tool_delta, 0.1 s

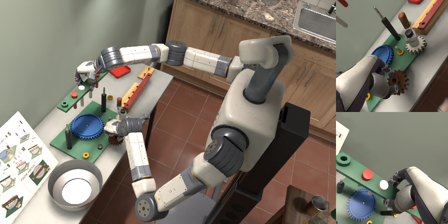R -184 920 923, -2 100 1, -90 -3 44, 35, tips 16 22 124, 24 72 125, 7 72 125, -10 43 56, -22 42 51. L -42 1153 850, 0 100 0, 70 0 -72, 11, tips 15 -29 124, 15 -64 125, 7 -45 63, -10 -42 56, -22 -42 51. Base. Camera 1227, 13 74 66, 99 -17 0

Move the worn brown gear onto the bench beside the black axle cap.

R500499498500500500485t504543482i497476492m499479492r500500500l501499500 L490522528500500500489t501485496i502514496r500500500l501500501 B500500500
